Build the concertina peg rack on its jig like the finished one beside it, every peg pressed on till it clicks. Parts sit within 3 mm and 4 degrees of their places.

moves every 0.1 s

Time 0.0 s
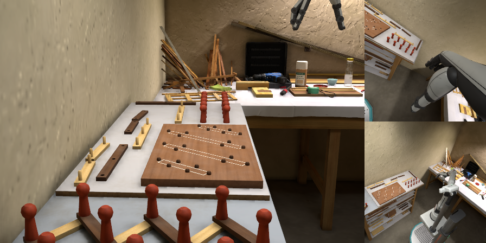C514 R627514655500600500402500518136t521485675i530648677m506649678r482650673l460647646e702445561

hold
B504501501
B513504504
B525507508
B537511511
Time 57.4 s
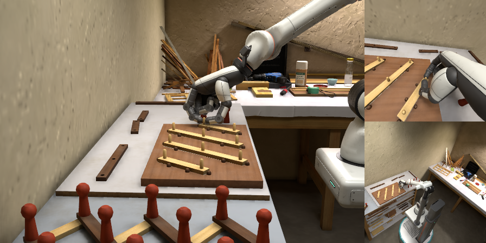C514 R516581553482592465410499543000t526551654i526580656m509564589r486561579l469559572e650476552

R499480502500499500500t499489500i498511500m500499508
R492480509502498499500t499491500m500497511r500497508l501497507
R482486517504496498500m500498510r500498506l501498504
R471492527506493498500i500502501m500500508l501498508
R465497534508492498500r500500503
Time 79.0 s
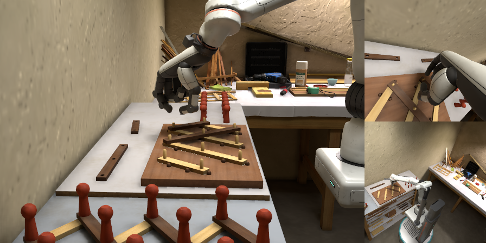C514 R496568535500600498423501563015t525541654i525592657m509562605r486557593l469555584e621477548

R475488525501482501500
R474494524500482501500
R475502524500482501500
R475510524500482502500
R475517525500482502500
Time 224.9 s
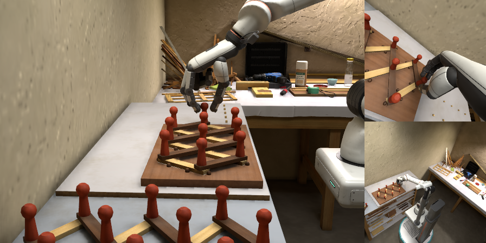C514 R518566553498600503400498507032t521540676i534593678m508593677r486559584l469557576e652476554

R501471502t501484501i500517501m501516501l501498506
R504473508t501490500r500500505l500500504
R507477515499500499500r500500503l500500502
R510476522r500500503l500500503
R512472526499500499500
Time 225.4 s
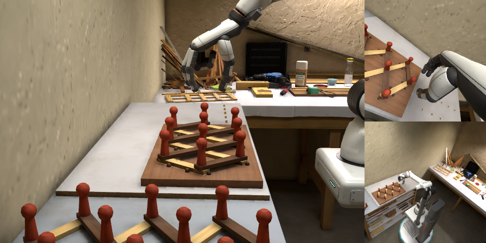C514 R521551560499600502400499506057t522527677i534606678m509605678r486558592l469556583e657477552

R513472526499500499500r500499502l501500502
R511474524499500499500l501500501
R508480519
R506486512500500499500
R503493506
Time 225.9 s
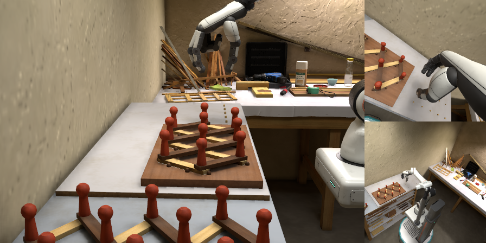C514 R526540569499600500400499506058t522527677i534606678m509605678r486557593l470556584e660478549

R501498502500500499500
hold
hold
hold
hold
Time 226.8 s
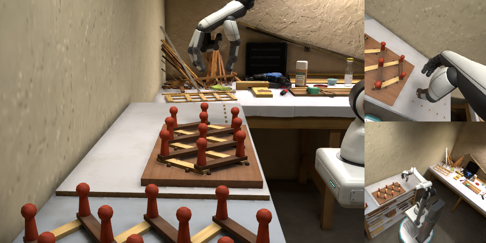C514 R526540570500600500400500506058t522527677i534606678m509605678r486557593l470556584e659478549

done
